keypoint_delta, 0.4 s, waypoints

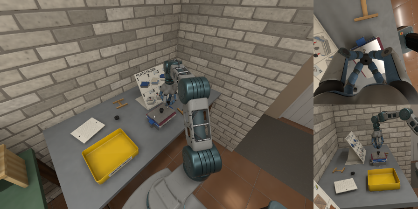R 78 559 661, 0 100 0, -46 0 -89, 28, tips 0 -23 157, 24 0 157, 0 24 157, -23 0 157. Base. Camera 705, 0 66 75, 100 0 0

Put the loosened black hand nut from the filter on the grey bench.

R458481423507500473493500527t500526485i461500474m501461473r537500475 B500500500
